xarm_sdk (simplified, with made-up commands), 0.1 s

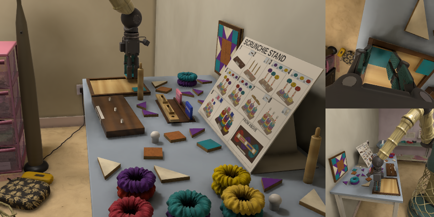R 797 -193 43, 0 0 -100, -63 -77 0, 49. Base. Camera -401 -1176 474, 77 52 -36, 57 -82 3
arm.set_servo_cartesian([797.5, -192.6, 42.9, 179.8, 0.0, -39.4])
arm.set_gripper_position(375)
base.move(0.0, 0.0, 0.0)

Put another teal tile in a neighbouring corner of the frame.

arm.set_servo_cartesian([797.7, -192.7, 33.6, 179.8, 0.0, -39.5])
arm.set_gripper_position(347)
